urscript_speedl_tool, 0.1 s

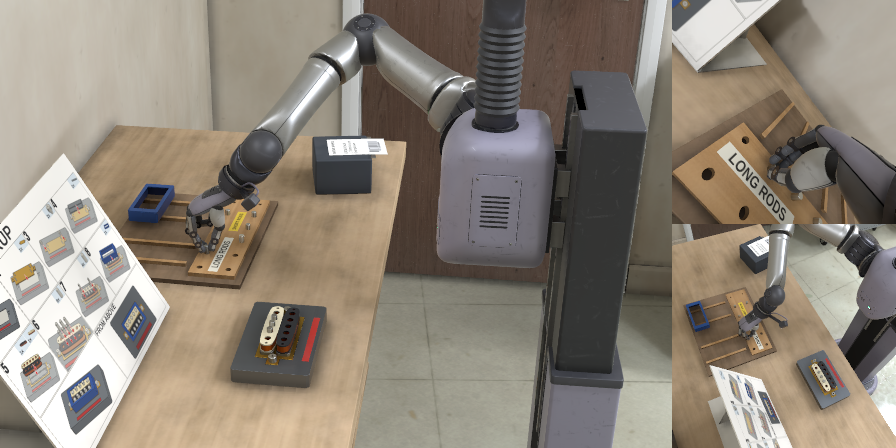R -217 927 1700, 0 100 0, -99 0 13, 1, tips 13 33 105, 20 46 106, 5 47 105, -9 34 53. Base. Camera 1809, 0 46 89, 100 -1 0

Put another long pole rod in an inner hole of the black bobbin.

speedl(in_tool([-0.001, 0.010, -0.023, 0.00, 0.00, 0.00]), a=5)
rq_move(255)
set_thumb([0.000, 0.000, 0.000])
set_index([0.000, 0.000, 0.000])
set_middle([0.000, 0.000, 0.000])
set_ring([0.000, 0.010, -0.006])
set_base([0.000, 0.000, 0.00])
